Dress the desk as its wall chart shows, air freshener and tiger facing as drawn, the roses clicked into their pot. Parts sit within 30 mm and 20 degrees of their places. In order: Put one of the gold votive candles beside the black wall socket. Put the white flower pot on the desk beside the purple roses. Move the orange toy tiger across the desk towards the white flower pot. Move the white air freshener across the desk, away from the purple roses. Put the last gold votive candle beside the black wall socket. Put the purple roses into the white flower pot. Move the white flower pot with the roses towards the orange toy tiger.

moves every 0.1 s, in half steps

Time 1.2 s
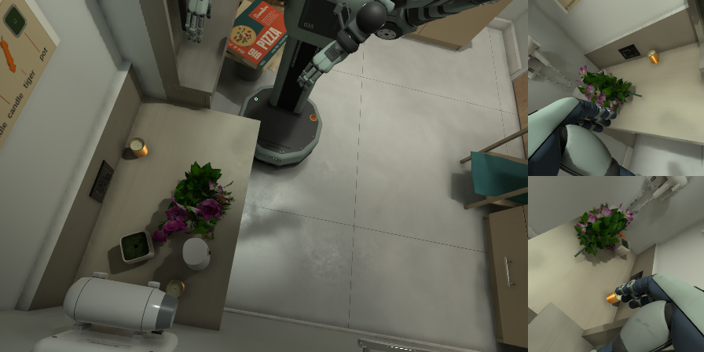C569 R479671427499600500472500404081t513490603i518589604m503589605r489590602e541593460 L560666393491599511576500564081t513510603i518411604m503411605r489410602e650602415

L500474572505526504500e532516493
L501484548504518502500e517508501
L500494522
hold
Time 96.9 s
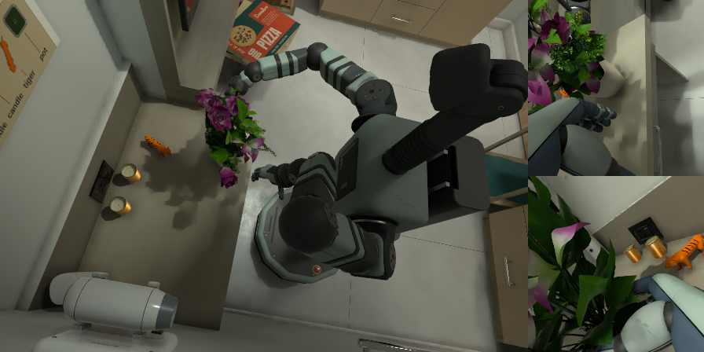C569 R499719361531506405406520471054t513511605i519565605m503591604r490570602e575692430 L536712318503595469564474428081t513510603i518411604m503411605r489410602e534611270

R503484498t503527493i499488498m500477501
R502484499r501501500
R502484499t504529493i499489498m501478501
R502484499
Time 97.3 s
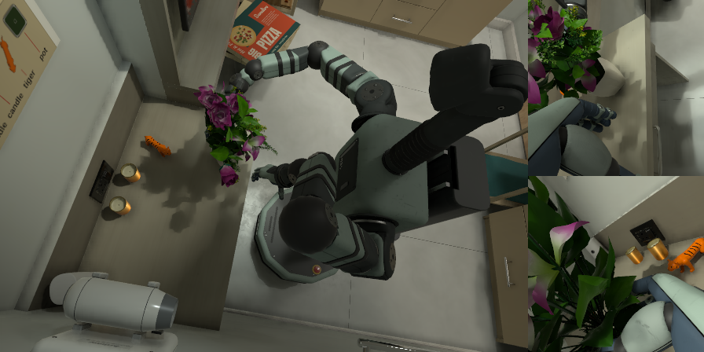C569 R499716361531506405406520471052t512511605i519563605m503589603r491566602e576691431 L536712318503595469564474428081t513510603i518411604m503411605r489410602e534611270

hold
hold
hold
R502508496
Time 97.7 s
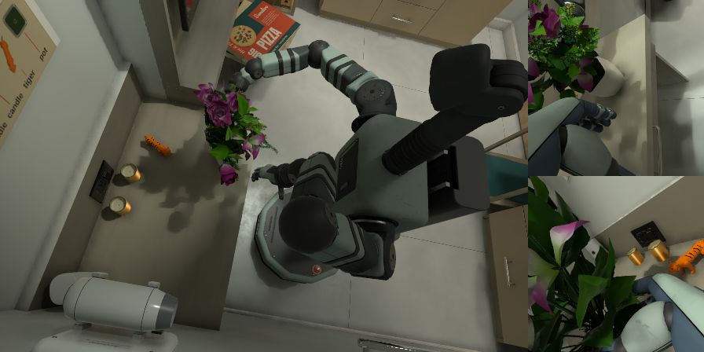C569 R499715361531506405406520471052t512511605i519563605m503589603r491566602e576690431 L536712318503595469564474428081t513510603i518411604m503411605r489410602e534611270

R503516498
R503520498
R503522498
R503524498t505529493m500479501
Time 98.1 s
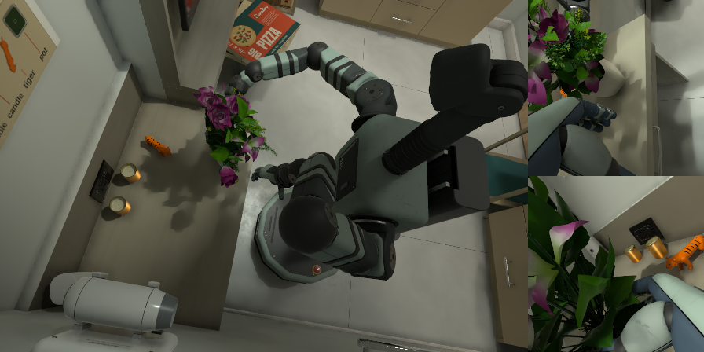C569 R499719361531506405406519471052t512511605i519562605m503589603r491567602e575691430 L536712318503595469564474428081t513510603i518411604m503411605r489410602e534611270

R502524496
R502528496r501500500
R502536496i497492498m499481501r499499500
R502542496t500530493i497491498m499482501r499498500
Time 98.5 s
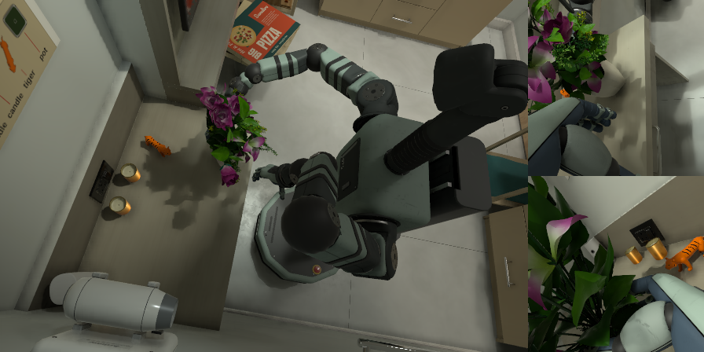C569 R499720361531507405406516471052t517509605i521561605m505587604r491568602e574692429 L536711318503595469564475428081t513510603i518411604m503411605r489410602e534611270

R502546496
R502546496r499501500
hold
hold
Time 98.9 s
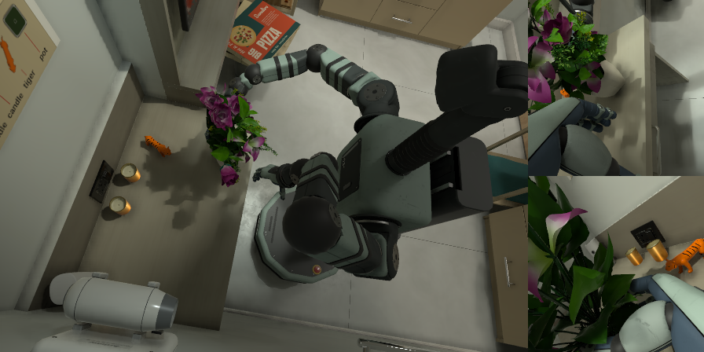C569 R499721361531508405405514471052t519508605i522560605m506586604r490568602e574693429 L537711318503595469565475428081t513510603i518411604m503411605r489410602e534611270

R504530495
R504516495e506510498
R502502496
R502488496
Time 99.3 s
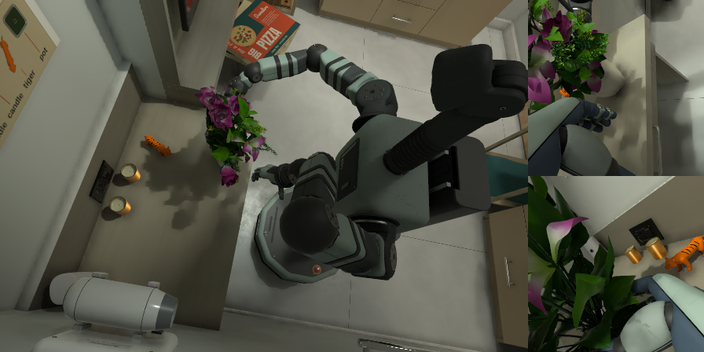C569 R499720361531507405406518471051t514509605i520559604m504587604r490568602e575693429 L536712318503595469564474428081t513510603i518411604m503411605r489410602e534612270

R505478497
R505472497
R503474498
hold
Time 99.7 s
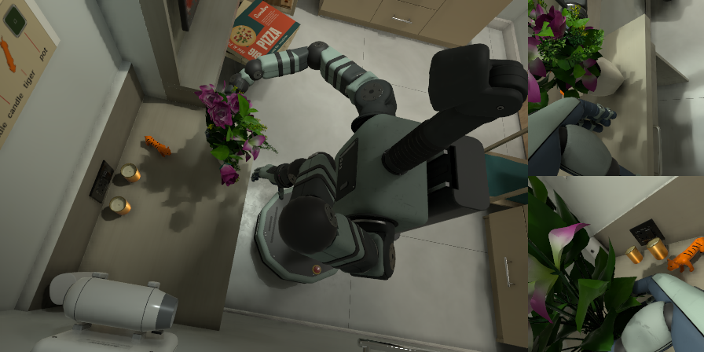C569 R499716361531506405406520471051t511510605i518560604m503587604r489568602e576691431 L536711318503595469564474428081t513510603i518411604m503411605r489410602e535611270

hold
hold
R502496496498496501500
R505498497498492501500
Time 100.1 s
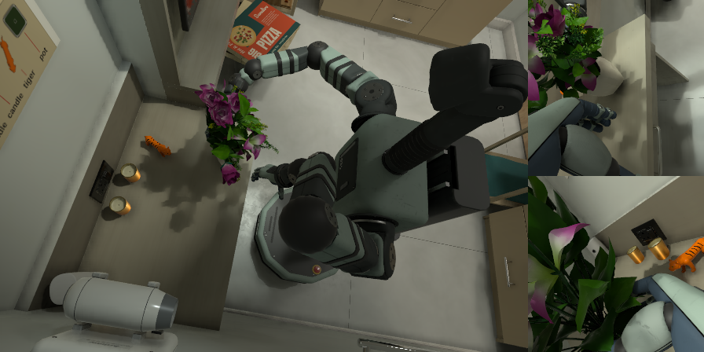C569 R499716361533506406407519469051t511510605i518560604m503587604r489568602e575691431 L536711318503595469564474428081t513510603i518411604m503411605r489410602e534611270

R507500496500490500500
R508500494500488500500
R508498494500488500500
R507500496500490500500
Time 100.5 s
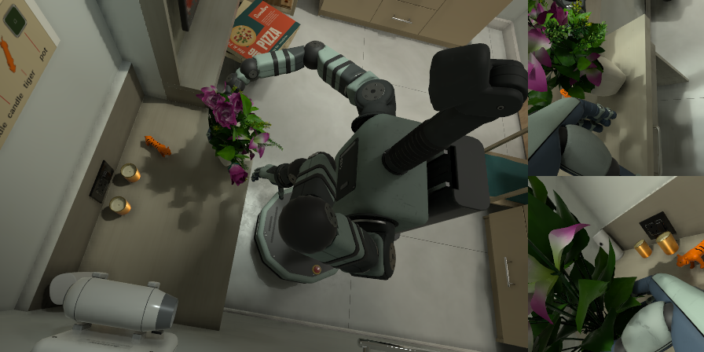C569 R501716361540506409410520461051t510510604i518560604m503587604r489568602e572690429 L536712318503595469564474428081t513510603i518411604m503411605r489410602e534611270

R505504497500492500500
R505510497500494500500
R503510498
R503510498
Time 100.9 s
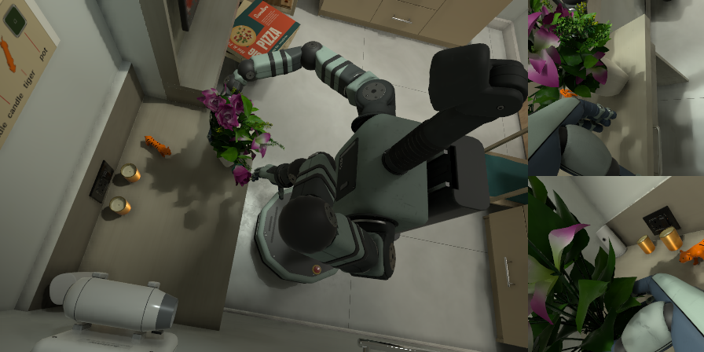C569 R501719361544506410411519458051t510510604i518560604m503587604r489568602e570689428 L536712318503595469564474428081t513510603i518411604m503411605r489410602e534611270

hold
Rt505533491i499489497m501478500r501496500
R501500497
hold
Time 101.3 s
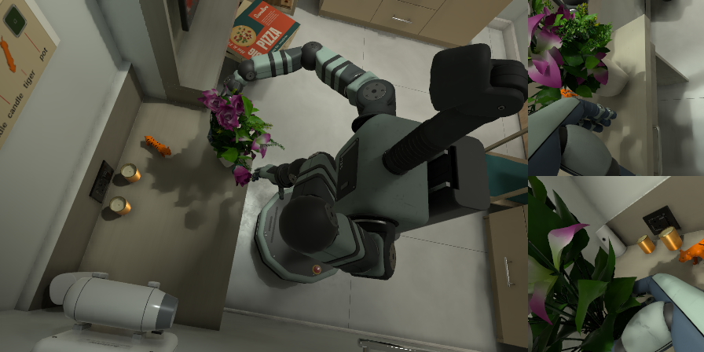C569 R501719361543506410411519458050t510511604i518559604m503587604r490565602e570690428 L536712318503595469564474428081t513510603i518411604m503411605r489410602e534611270

R501502497m501482501r500497500
Rt503521497i499498501m501485501r500504501
R502500499t502498502i499516503m500494502r500513501
R502498499t502482500i500528501m500501502r500524500
Rt502481499i500527499m500502502r500523499
R501496497t502480496i499522495m500500501r501518499
